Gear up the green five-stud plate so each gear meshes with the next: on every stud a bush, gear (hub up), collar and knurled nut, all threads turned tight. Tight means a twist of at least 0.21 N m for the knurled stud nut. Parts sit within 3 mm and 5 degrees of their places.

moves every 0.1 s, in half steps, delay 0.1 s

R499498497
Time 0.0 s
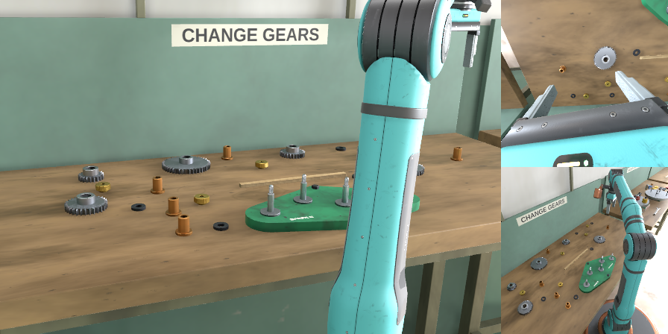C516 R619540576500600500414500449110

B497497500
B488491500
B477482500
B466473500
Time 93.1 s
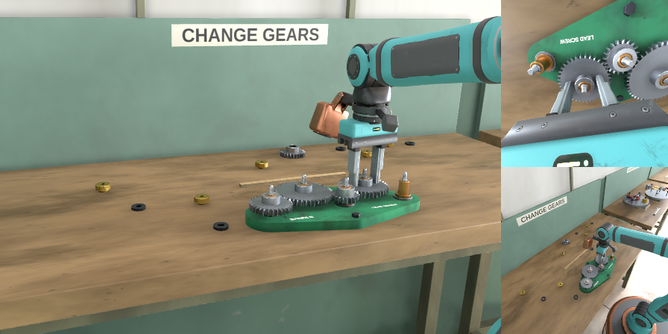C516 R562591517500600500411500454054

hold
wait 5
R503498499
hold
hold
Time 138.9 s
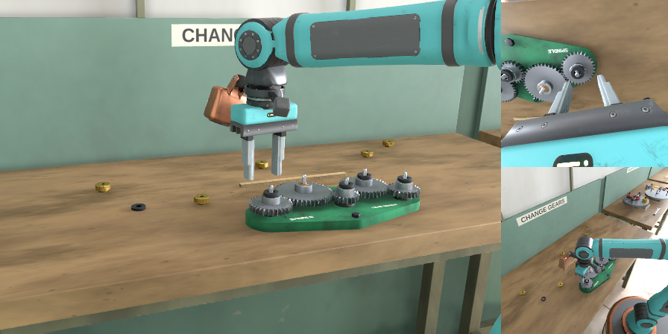C516 R506578491500600500414500449048

R344530531
R342536530
R342538530
R346540530
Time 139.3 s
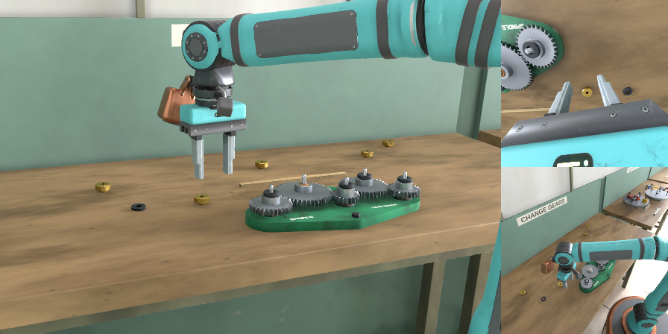C516 R484582495501600500414501449048

R353540528
R374540526
R397540522
R431534516
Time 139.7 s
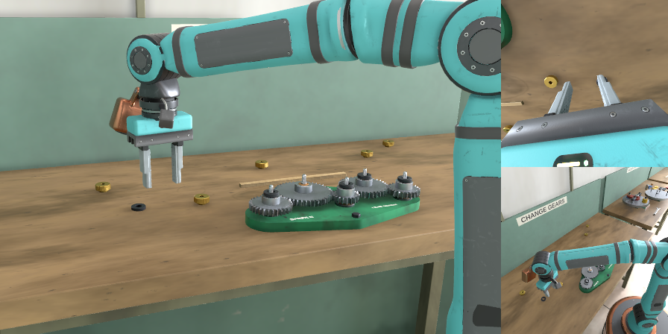C516 R460588500501600500414501449048

R460528510501500503500
R481518503
hold
hold
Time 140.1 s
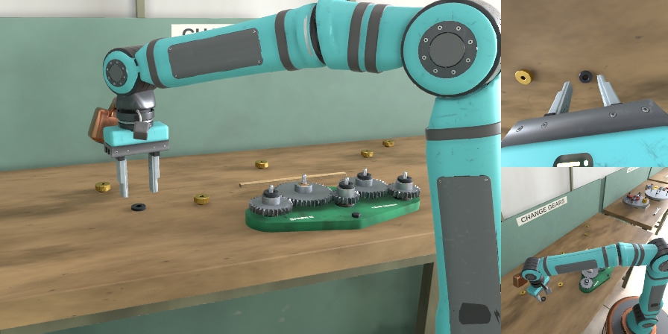C516 R451594502500600500414500449048

hold
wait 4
R504496501
hold
hold
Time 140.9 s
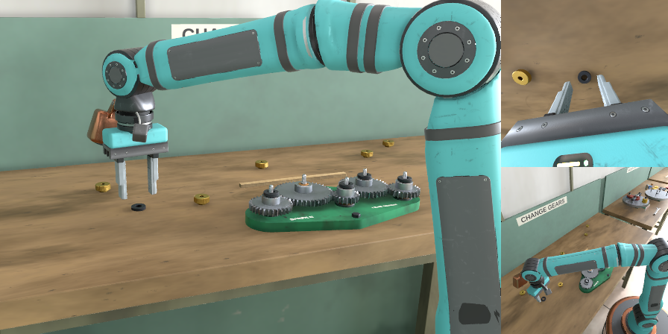C516 R451594502500600500414500449048

hold
R503504499
R503512499
R503524499
R503532499
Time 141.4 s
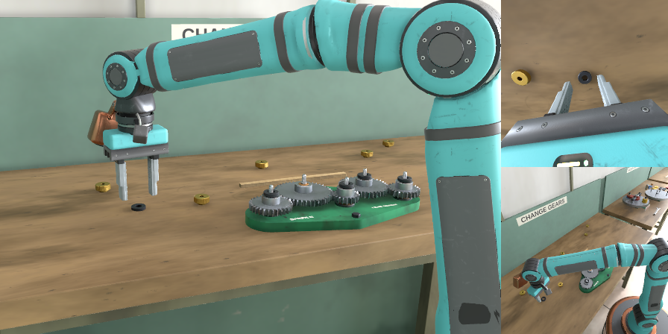C516 R451596502500600500414500449048

R503530499
R503524499
hold
hold
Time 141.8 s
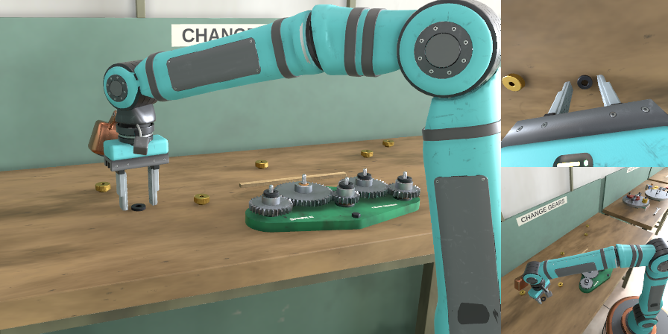C516 R451600502500600500414500449048

hold
R502498501500500500460
R502498501500500500460
R502498501500500500460
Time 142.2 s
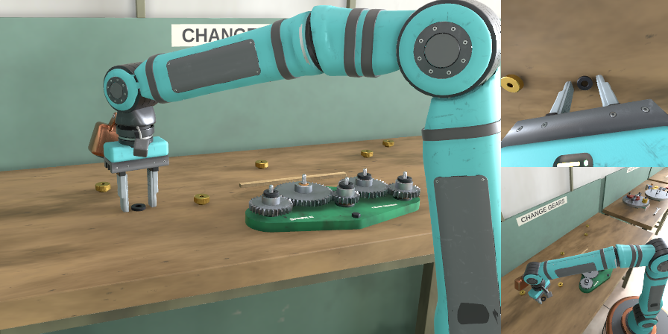C516 R451601502500600500414500449027

R503498499500500500473
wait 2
R503482499
R507466498
R525440501
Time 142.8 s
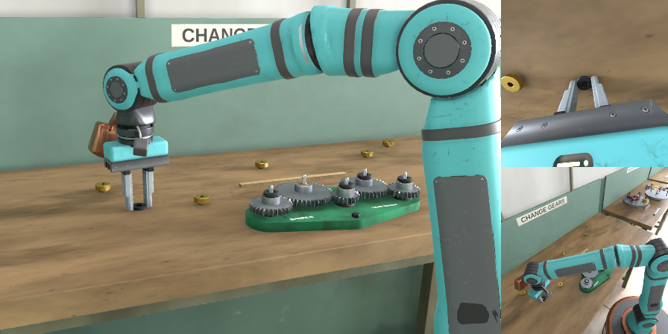C516 R451600502500600500414500449026

R551422503
R591422503
R628436503
R653454504
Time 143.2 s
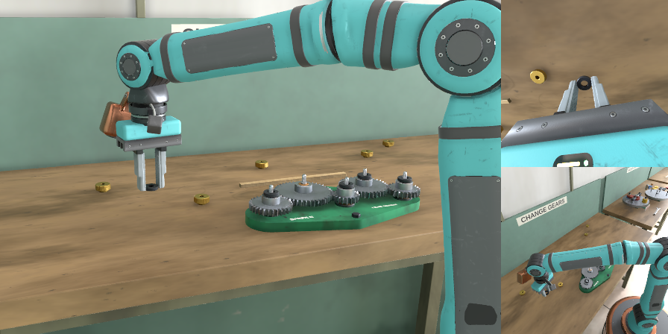C516 R460589503500600500414500449026

R664466504
R666472505
R668474506
R669474506
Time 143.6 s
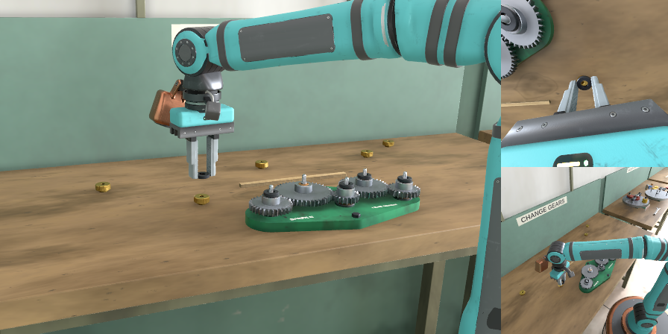C516 R488583504500600500414500449026

R669474506
R666476505
R657480504
R639486503
